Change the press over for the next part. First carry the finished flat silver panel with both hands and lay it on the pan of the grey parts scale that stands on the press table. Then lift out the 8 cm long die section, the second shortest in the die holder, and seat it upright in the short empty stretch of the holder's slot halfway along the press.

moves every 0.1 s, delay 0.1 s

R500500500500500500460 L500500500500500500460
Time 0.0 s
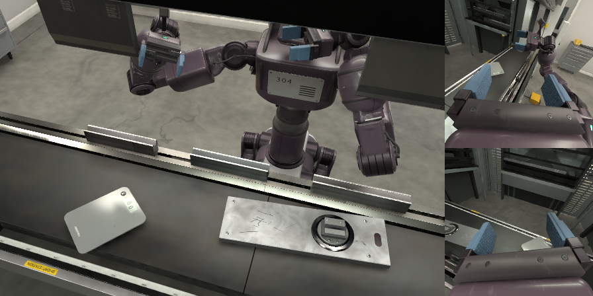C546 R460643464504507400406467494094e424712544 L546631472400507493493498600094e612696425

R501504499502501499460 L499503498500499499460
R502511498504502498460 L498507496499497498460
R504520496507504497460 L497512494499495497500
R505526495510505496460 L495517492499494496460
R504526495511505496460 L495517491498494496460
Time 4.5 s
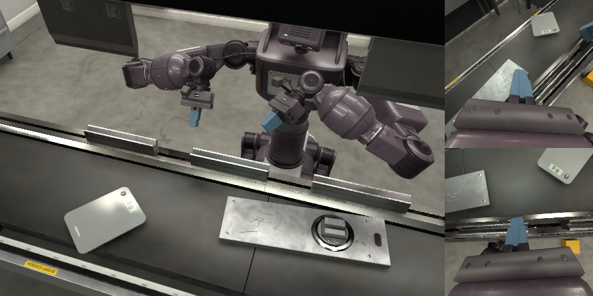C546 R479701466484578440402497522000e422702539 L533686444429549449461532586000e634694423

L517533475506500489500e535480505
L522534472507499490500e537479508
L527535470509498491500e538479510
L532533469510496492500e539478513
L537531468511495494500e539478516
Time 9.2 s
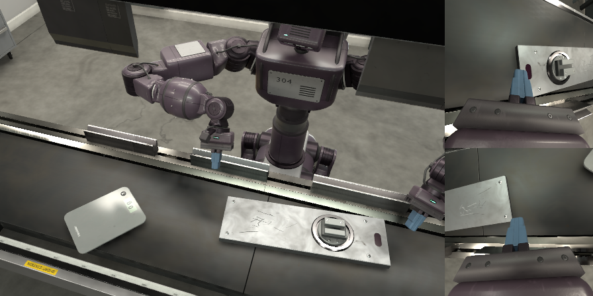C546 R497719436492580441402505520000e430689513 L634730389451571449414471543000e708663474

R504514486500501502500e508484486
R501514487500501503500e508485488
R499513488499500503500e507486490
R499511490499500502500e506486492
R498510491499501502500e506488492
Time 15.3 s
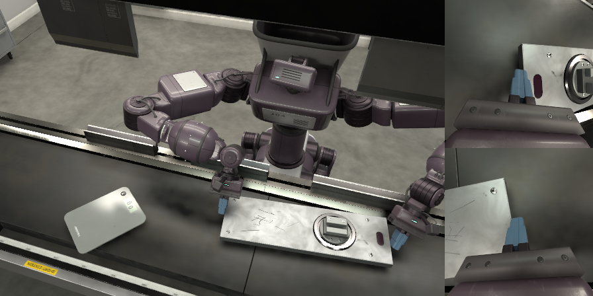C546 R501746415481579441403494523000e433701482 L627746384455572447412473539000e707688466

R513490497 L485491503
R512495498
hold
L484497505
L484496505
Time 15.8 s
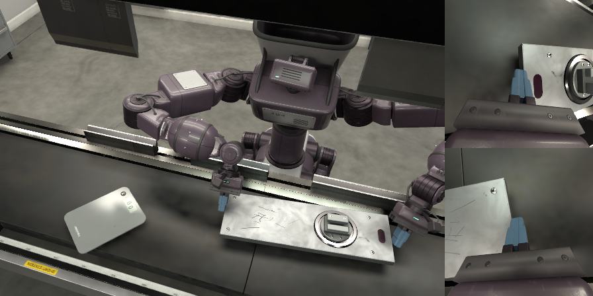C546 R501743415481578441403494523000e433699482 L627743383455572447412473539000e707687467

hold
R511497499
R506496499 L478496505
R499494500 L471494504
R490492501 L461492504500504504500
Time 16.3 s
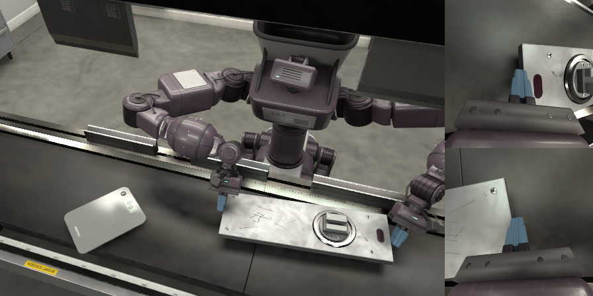C546 R499743415481578441403494523000e432699483 L625743384455572447412473539000e707687466

R483491503498501497500 L454491504500505504500
R475490504e487491527 L446491505
R469491504499501496500 L440492505500505504500
R464492504499502496500 L435493505
R462495504 L433495505500505504500
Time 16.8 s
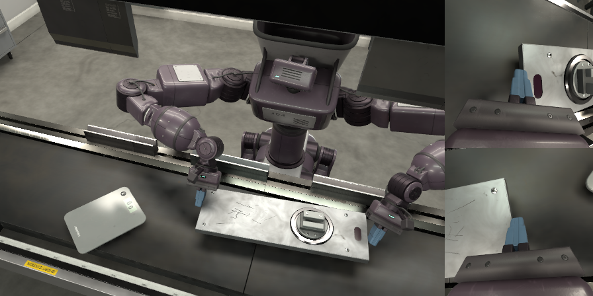C546 R480740418480579441403494525000e425696499 L606740383454572448412474541000e701688453

R461496504498501497500 L432496505500506504500e465504453
R461496505498501497500 L432495505e462502455
R462496505498502497500 L433495506500505504500e458503457
R462497504 L434496506500505504500e457504460
R462497504499501497500 L434496506500506504500e455505463
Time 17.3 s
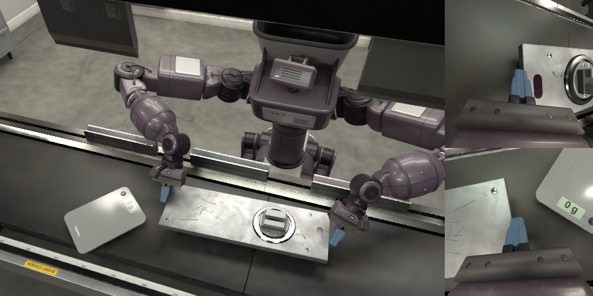C546 R453740422478578442404494528000e419693521 L577740383453572449414474543000e683690431

R462496504499501497500 L433495506e451507465
R462496504498501497500 L434494506499505504500e449505469
R462497503498501497500 L434494507e448504473
R462497503499502497500 L434495506500505504500e447504476
R462497503 L435495507500506504500e447505480
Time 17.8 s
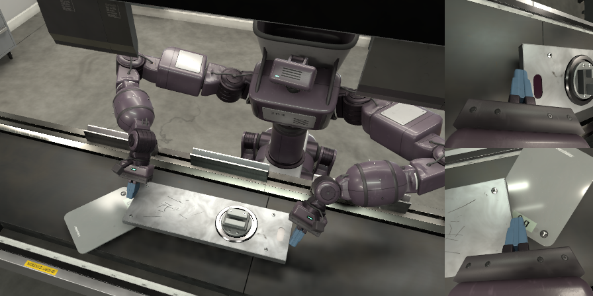C546 R429740426477578442405494530000e419690535 L551740383452572450415474545000e659692415

R462497502498501497500 L435495507e447505483
R462495502498501497500 L435493507499505505500e446505487
R462496502499501497500 L435494508e446505490
R462496502499502498500 L436493507500505504500e445504494
R462497501 L436494507500505504500e445505497
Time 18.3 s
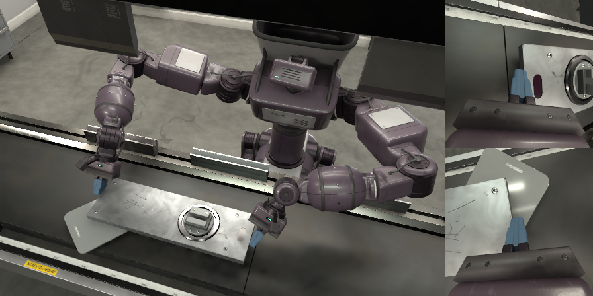C546 R399740430475579443406494533000e419689542 L520740383450572453417473548000e632694408

R462496501498501498500 L436493508499505504500e445505500
R462497501498501497500 L436494508e445506503
R461497500498502497500 L436494508500504504500e445506507
R461497499 L437493508500505504500e445506511
R462496500499502498500 L437493509e446507514
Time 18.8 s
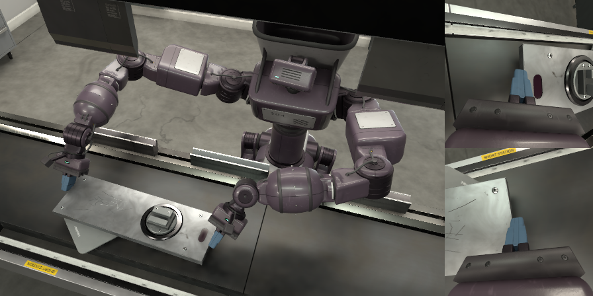C546 R372741434474578444407495536000e419691540 L491741383448572454418474551000e604697409

R464497500 L440494510500504504500e447508516
R467500498499501498500 L443496510500504504500e450509518
R474501496498501498500 L451497509e457509519
R482502497498501498500 L459498510500504505500
R490501496 L468498510
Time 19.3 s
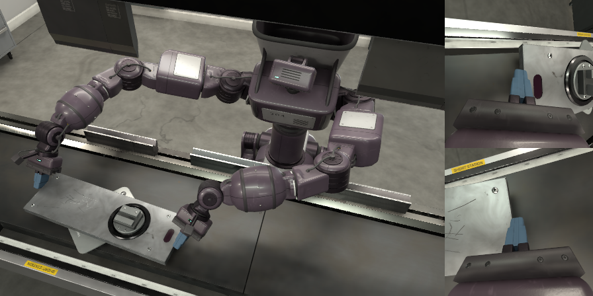C546 R350742438472578444408495539000e418695531 L467742383447572456419474553000e579701417

R496502494 L475499510500503504500
L482498510
R508498492
hold
L490494510
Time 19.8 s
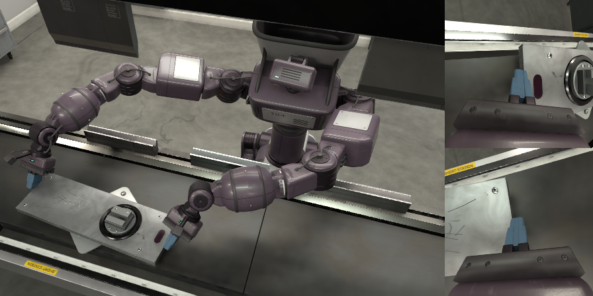C546 R344743439472578444408494539000e417698527 L461743383446572456420473554000e571704421

hold
hold
hold
hold
hold
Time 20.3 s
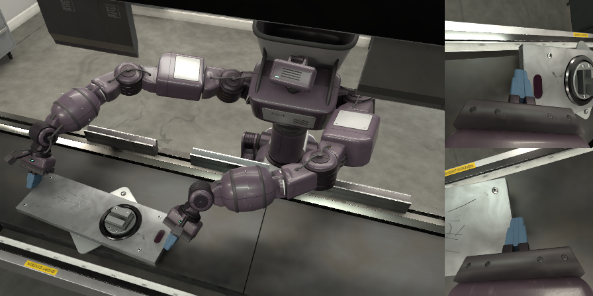C546 R344743439471578444408494539000e417698527 L461743383446572456420473554000e571704421

hold
hold
R511499492 L490496510
R511501492 L490498510
R511503492 L490500510
R510503492 L490500510
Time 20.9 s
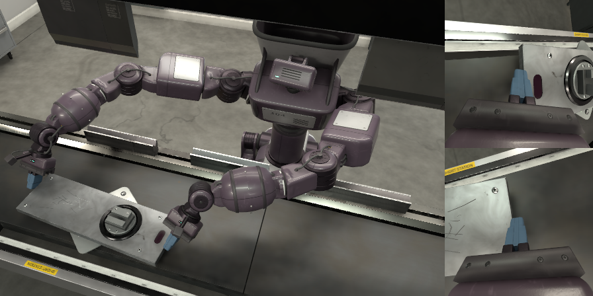C546 R344744439471578444408494539000e417698527 L461744383446572456420473554000e571704421

R510502492 L490500511
R511501493 L490500511
R511503493 L490500511
R510505492 L490502510
R500500500500500500500 L500500500500500500500
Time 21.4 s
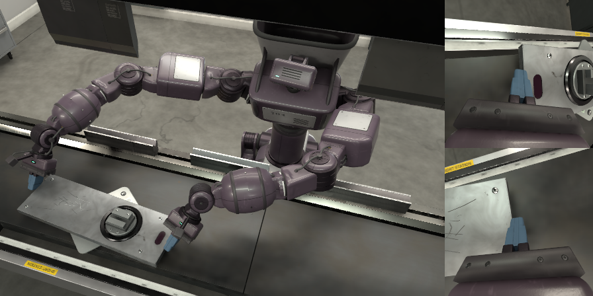C546 R344745439471578444408494540000e417699527 L461745383446571456420473554000e571705421

hold
hold
hold
hold
hold
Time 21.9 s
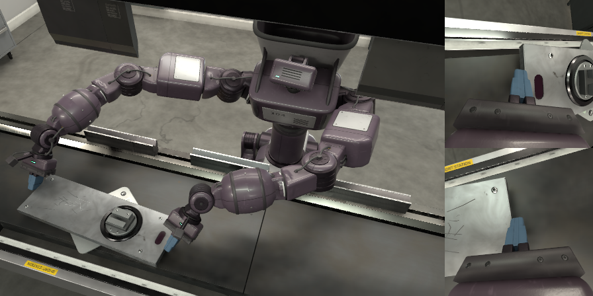C546 R344745439471578445408494539000e417699527 L462746383446572456420473554000e571706421

R497499501 L503497499
R493498503 L507497498
R492497505 L509497498
R493495505 L509495499
R495489507 L508489502
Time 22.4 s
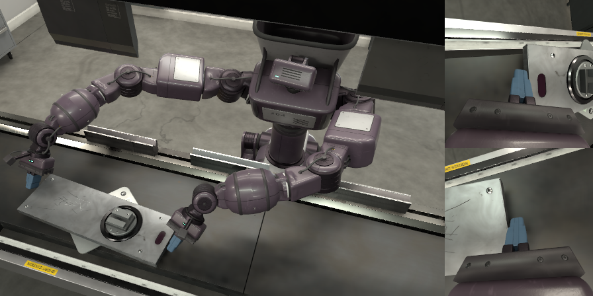C546 R342745440471578444408495539000e417700526 L464745383446571456420473554000e574705420

R498484508 L507485504
R501479509 L505481507
R502478509 L504478508
R502479509 L504479508
R502484507 L503484507
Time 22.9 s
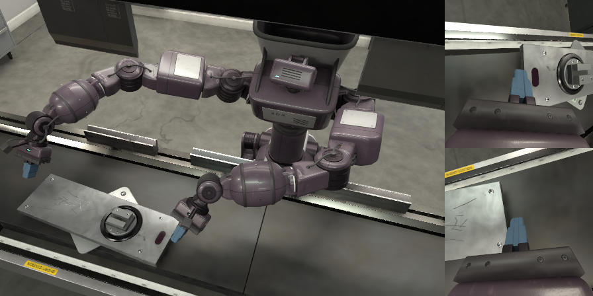C546 R342737444471578444408494539000e418696530 L467737385446571456420473554000e578699418

R501491503 L501491504
hold
R500499500
L500499500
hold
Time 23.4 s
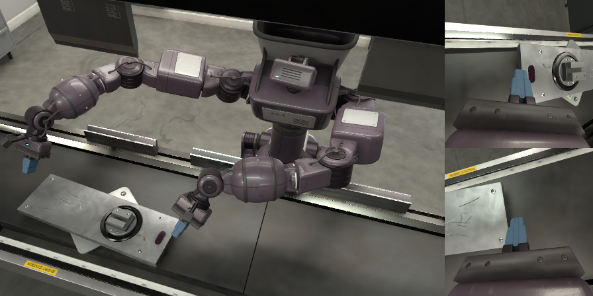C546 R342733446471578444408494539000e418695532 L468733387446571456420473554000e579697417

hold
R506498501500497500540 L504499497500499500500
R513496501500493500540 L510498495500498500500
R521492503501490500540 L516496493500497500500
R526491504501487500540 L520495492500497500500
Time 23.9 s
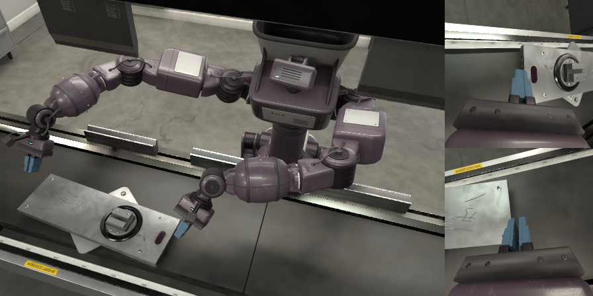C546 R346731447475578443406494533013e418693534 L471732386447571455419473553000e581696417

R530491504501484499538 L523496490500496500500
R533490504501483499500 L524495489500496500500e521492494
R531491505501485499500 L522495490500496500500
R525492506501487499500 L519495492500497500500
R519496505501490499500 L514499494501498499500
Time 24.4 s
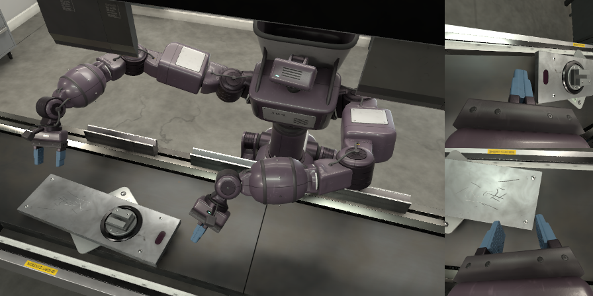C546 R362726449492579439400494506058e419689544 L483729381450571451416473547000e591693413

R515497502500492500500 L511499494501498499500
R516496504500492500500 L511497495500498500500
R520494506500490499500 L515495494499498500500
R524494508501488499500 L519496492500497500500
R526495508501486500500 L520497491500496500500
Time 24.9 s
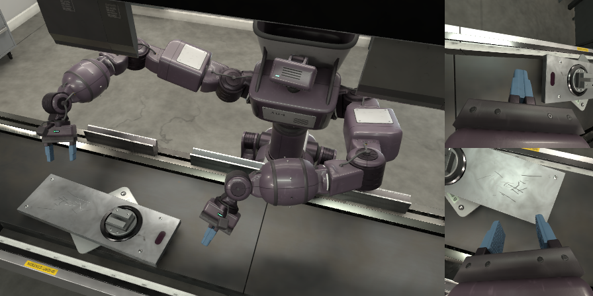C546 R372723451503580439401495488058e421686549 L490727377452571449414474544000e598692411

R524496508501488500500 L518496492500497500500
R519496507501490499500 L514496494500498500500
R515497506501492499500 L511497495500498500500
R514498506500492499500 L511498494500498500500
R519497508500490500500e502500510 L515497493500497500500e512494499
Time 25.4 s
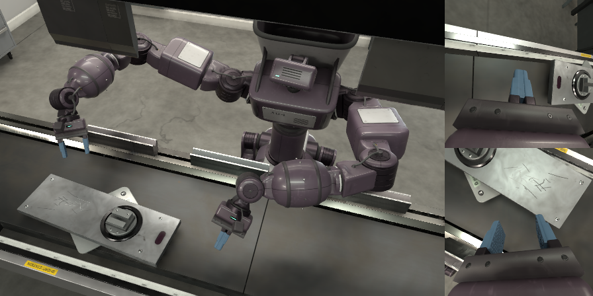C546 R383722455515581443405495469058e423684554 L498726373455571447412473539000e605691410

R524496511501488500500 L519495493500497500500
R525497512501487499500 L520495493500497500500
R523499511501487499500 L518497492500497500500
R518500509501490500500 L514498493500497500500
R514499508500492500500 L512498495
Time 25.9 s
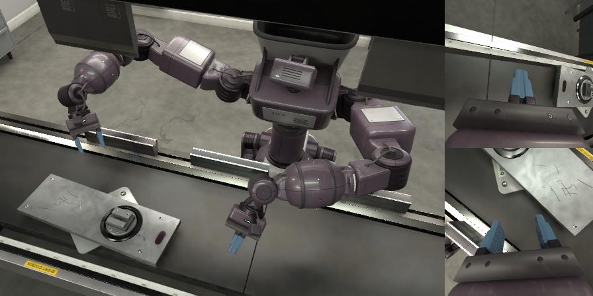C546 R395720460526581448413496450058e424683560 L507724370457571444410473535000e613689409

R515499509500492499500 L512497495500498500500
R517500510501490499500 L514497494500497500500
R521500513501488500500 L518497493500497500500
R523500515501487500500 L520496492500497500500
R521500514501488499500 L519495492500497500500
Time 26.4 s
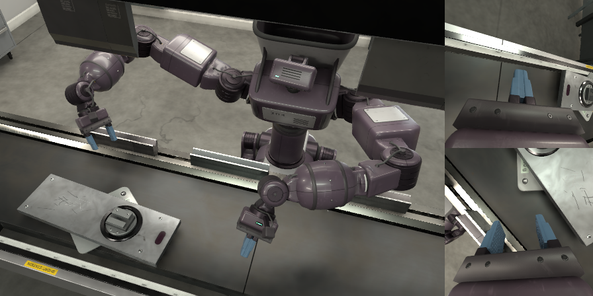C546 R404720465535581454424497435058e426682564 L515723366460571442409473530000e619688409

R517501511501490499500 L515496494501498500500e511494502
R513502510500491500500 L512499495501498499500e509495501
R512501510500492500500 L512497495500498500500
R515501513501490499500 L515497494500497500500
R520501515501487499500 L519495492500497500500
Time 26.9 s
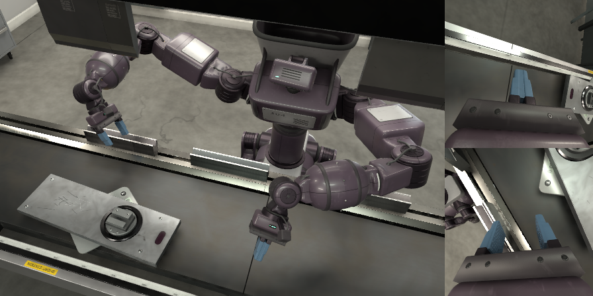C546 R413721472544582462437497422058e428681568 L523721363463572441407473526000e625687409

R523502520501485500500 L523495492500496500500
R525503523501484500500e504501512 L526495490500496500500
R523504521501485499500 L524496490500496500500
R518503518501487499500 L519497492500497500500
R513503513501490500500 L514498495500497500500
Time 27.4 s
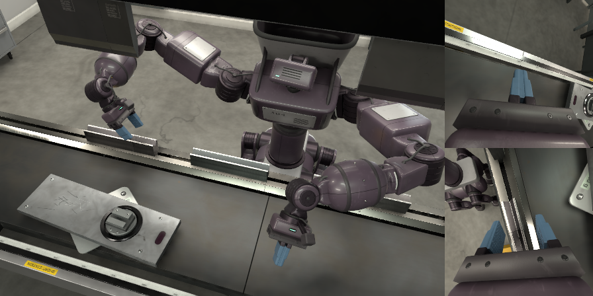C546 R426722483553582478462499407058e431681574 L536718357467571438406473519000e634686410

R509502508501493500500 L510498496
L505498498
hold
R500500500
hold
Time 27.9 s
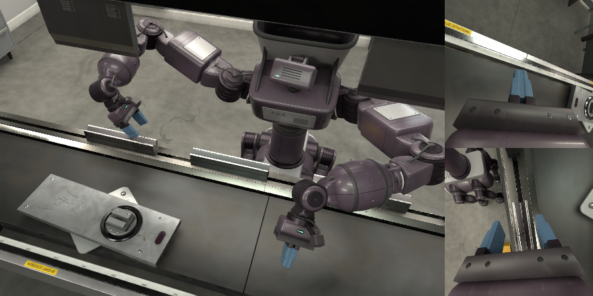C546 R429723486555582483470500405058e431680576 L540717356468571438405473517000e637685411

R501501500
R503507499
R505514497
R506520496
R506523496
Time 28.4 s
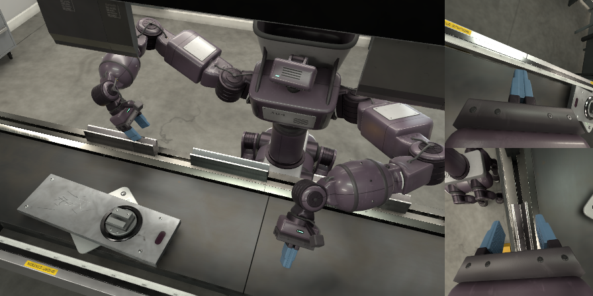C546 R431727485555582483470500405058e431680575 L540717356468571438405473517000e637685411

R506522498
R505520499
R504517499
R503514499
R501508499
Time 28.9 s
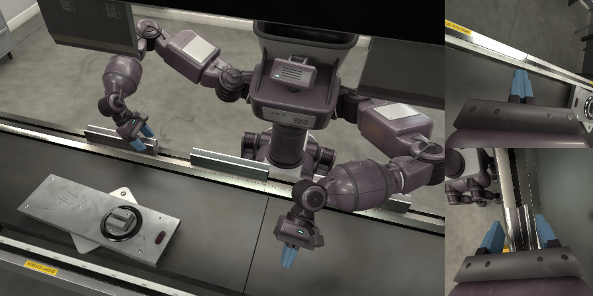C546 R434738484555582483470500405058e430680573 L540717356468571438405473517000e637685411

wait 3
R500500500500500500460
R500500500500500500460
R500500500500500500460
hold
R500500500500500500460
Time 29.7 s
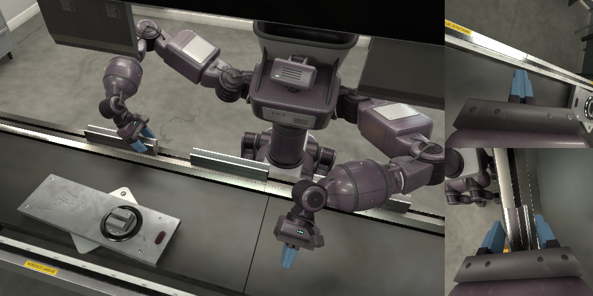C546 R434739484555582483470500405056e430680573 L540717356468571438405473517000e637686411

R500500501500500500464
hold
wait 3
R500493500
R500485500e501503504
R500473500
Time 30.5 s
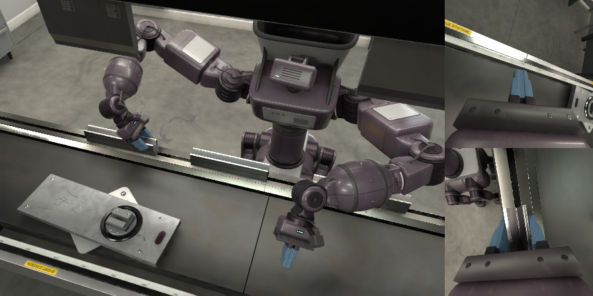C546 R434739484555582483470500405036e430680573 L540717356468571438405473517000e637686410

R500465501
R500463500
R500462500
R504466498
R511472497
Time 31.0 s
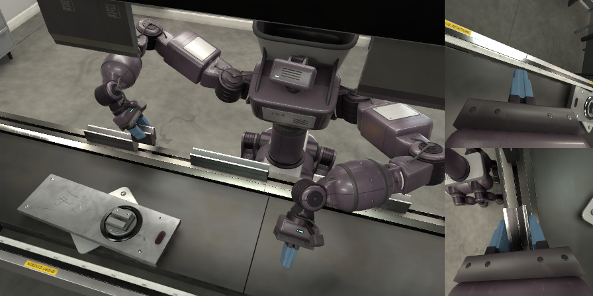C546 R434723484554582483470500405036e431680575 L539717356468571438405473517000e637686410

R523482494
R533491490
R544496487e495504492
R550496486e493505489
R553496485
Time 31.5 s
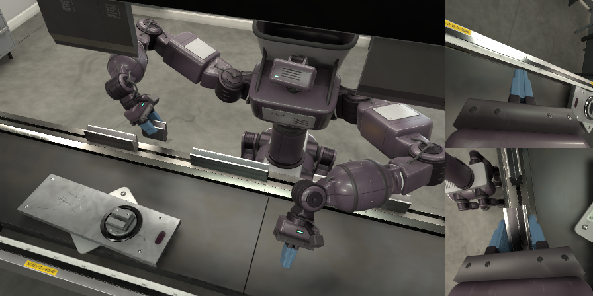C546 R445716480554582483470500405036e430680573 L539717356468571438405473517000e637686410

R553495485
R554496485
R554496485
R553496485
R553496485
